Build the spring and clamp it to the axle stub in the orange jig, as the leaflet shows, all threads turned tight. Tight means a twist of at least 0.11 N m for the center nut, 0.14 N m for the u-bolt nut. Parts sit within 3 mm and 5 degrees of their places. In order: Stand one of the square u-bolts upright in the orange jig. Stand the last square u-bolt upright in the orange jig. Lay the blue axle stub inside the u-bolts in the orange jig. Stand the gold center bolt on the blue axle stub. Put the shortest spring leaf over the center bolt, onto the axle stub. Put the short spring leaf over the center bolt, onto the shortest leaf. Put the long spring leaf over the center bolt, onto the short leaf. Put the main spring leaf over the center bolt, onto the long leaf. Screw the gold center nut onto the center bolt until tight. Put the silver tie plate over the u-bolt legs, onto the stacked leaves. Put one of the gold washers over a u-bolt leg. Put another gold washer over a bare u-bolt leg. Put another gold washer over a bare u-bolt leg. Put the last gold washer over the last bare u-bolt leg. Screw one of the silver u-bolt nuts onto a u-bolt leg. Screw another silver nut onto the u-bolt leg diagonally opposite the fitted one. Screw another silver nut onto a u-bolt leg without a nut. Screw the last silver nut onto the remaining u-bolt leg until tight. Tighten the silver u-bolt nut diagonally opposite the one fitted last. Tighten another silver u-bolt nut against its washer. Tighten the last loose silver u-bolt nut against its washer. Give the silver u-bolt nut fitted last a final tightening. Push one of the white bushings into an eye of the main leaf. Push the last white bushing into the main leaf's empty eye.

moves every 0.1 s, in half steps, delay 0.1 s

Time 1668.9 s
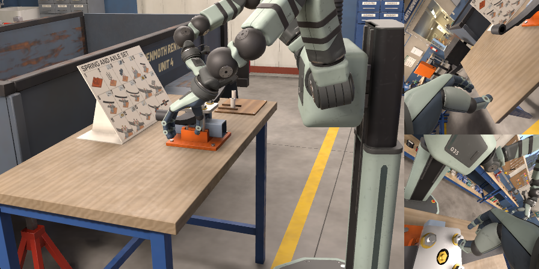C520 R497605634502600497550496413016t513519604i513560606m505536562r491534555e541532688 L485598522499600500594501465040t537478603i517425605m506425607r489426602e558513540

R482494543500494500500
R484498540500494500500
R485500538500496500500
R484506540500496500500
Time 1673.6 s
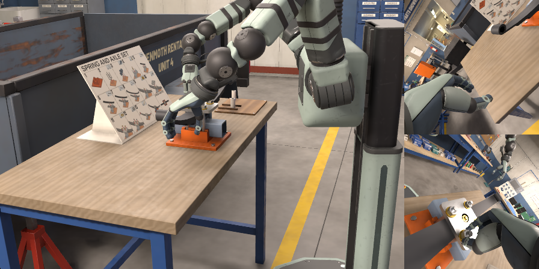C520 R488614652501600496491496400005t508526603i514550605m505537554r491534549e548536702 L485598522499600500594501465040t537478603i517425605m506425607r489426602e558513540

R499498502500504500500
R499498502502516501500
R501498503501522503500
R501498503499514502500
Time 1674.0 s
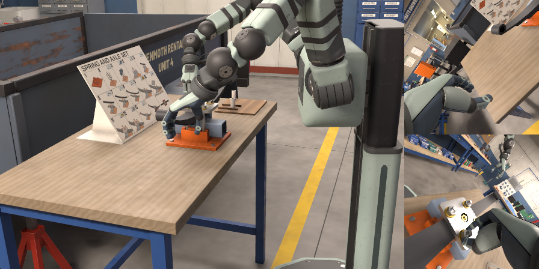C520 R488614652501600497486497401006t511526604i513550605m505537553r491535547e549536703 L485598522499600500594501465040t537478603i517425605m506425607r489426602e558513540

hold
R501498503500500500500
hold
hold
hold
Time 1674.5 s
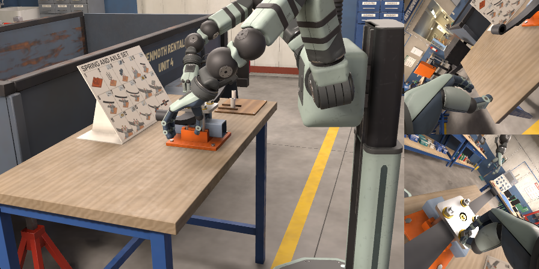C520 R488614652501600496479497402006t513526604i513550605m505537553r491535547e550536704 L485598522499600500594501465040t537478603i517425605m506425607r489426602e558513540

R503498502500506500500
R503500502500538500500
R503500502500568500500
R503498502500554500500
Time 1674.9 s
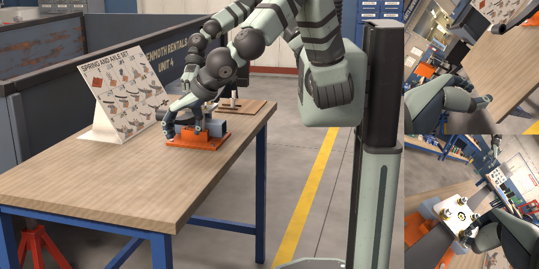C520 R488614652500600497462497408006t513526604i513550605m505537553r491535547e552535705 L485598522499600500594501465040t537478603i517425605m506425607r489426602e558513540

hold
hold
hold
hold
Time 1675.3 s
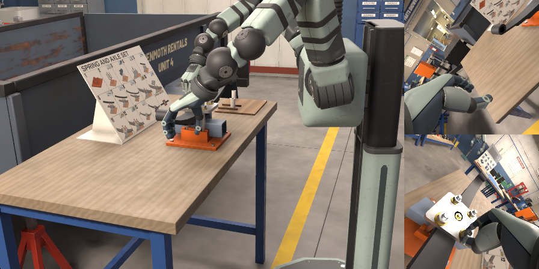C520 R488614652500600497447497415006t513526604i513550605m505537553r491535547e555534706 L485598522499600500594501465040t537478603i517425605m506425607r489426602e558513540

hold
R503498502502506501500
R503498502502536501500
R503498502500562500500
